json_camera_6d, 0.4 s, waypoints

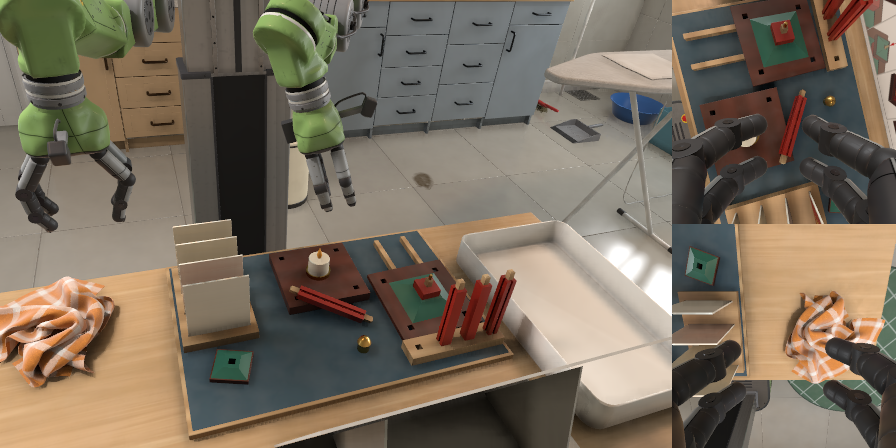R -322 -19 675, -8 81 58, -93 14 -33, 62, tips 18 -39 147, 18 39 147, -18 39 146, -18 -39 147. L 2 -47 818, 25 82 52, 8 52 -85, 25, tips 19 21 147, 18 -21 147, -18 -21 146, -18 21 146. Base. Camera 679, 8 -81 -59
{"right": {"position": [-0.322, -0.019, 0.675], "rotation": [0.354, 0.571, -0.741, -0.932, 0.145, -0.333], "gripper": 0.062, "thumb": [0.018, -0.039, 0.147], "index": [0.018, 0.039, 0.147], "middle": [-0.018, 0.039, 0.146], "ring": [-0.018, -0.039, 0.147]}, "left": {"position": [0.002, -0.047, 0.818], "rotation": [0.965, -0.253, -0.063, 0.080, 0.517, -0.852], "gripper": 0.025, "thumb": [0.019, 0.021, 0.147], "index": [0.018, -0.021, 0.147], "middle": [-0.018, -0.021, 0.146], "ring": [-0.018, 0.021, 0.146]}, "base": [0.000, 0.000, 0.000]}

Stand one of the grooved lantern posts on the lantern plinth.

{"right": {"position": [-0.322, -0.019, 0.675], "rotation": [0.354, 0.572, -0.740, -0.932, 0.145, -0.333], "gripper": 0.062, "thumb": [0.018, -0.039, 0.147], "index": [0.018, 0.039, 0.147], "middle": [-0.018, 0.039, 0.146], "ring": [-0.018, -0.039, 0.147]}, "left": {"position": [0.002, -0.043, 0.810], "rotation": [0.784, -0.433, 0.444, 0.609, 0.401, -0.684], "gripper": 0.025, "thumb": [0.019, 0.020, 0.147], "index": [0.018, -0.021, 0.147], "middle": [-0.018, -0.021, 0.146], "ring": [-0.018, 0.021, 0.146]}, "base": [0.000, 0.000, 0.000]}
